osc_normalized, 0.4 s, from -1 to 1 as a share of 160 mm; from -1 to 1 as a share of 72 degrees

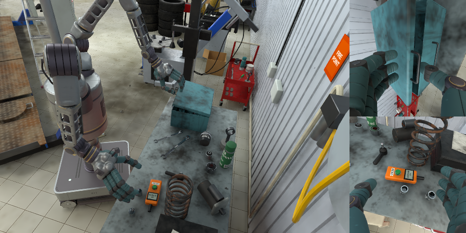R 356 -673 964, 76 -29 -58, -23 -96 17, 176, tips 0 -104 232, 37 101 235, 0 101 235, -37 101 235. L 726 22 1056, 61 -28 -74, -68 30 -67, 54, tips 0 43 232, 37 -40 234, 0 -39 235, -37 -40 235. Camera 374 -1330 1961, 19 74 -65, 98 -19 7

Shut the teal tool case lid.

[-0.001, -0.001, 0.000, 0.000, 0.000, 0.000, -0.75, 0.000, 0.000, 0.000, 0.000, 0.000, 0.000, 0.000, 0.000, 0.000, 0.000, 0.000, 0.000, -0.034, 0.016, -0.151, -0.022, -0.045, 0.001, 0.48, 0.000, -0.009, 0.004, 0.000, 0.000, 0.000, 0.000, 0.000, 0.000, 0.000, 0.000, 0.000]
